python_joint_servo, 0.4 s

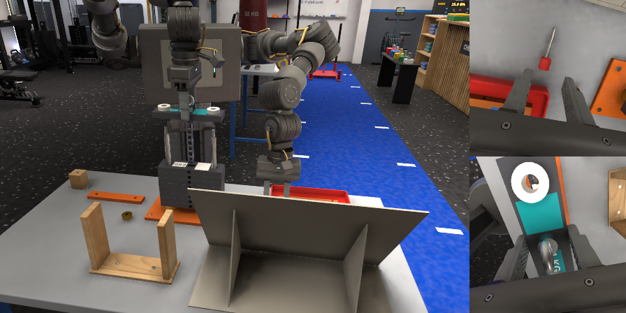R joints 130 3 -116 88 -68 40 105, 524 -50 318, 0 0 -100, 93 -36 0, 50. L joints 103 14 -126 78 -56 15 -45, 629 165 86, 9 -4 -99, -36 -93 0, 39. Torso joints 775. Base. Camera 1349 -108 591, -88 19 -44, 21 98 1
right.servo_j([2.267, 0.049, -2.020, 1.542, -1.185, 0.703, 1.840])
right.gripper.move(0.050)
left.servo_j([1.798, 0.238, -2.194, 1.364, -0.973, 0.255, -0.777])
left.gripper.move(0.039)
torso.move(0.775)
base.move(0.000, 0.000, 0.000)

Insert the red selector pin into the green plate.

right.servo_j([2.275, 0.054, -2.016, 1.546, -1.190, 0.708, 1.839])
right.gripper.move(0.040)
left.servo_j([1.758, 0.242, -2.180, 1.354, -0.968, 0.214, -0.789])
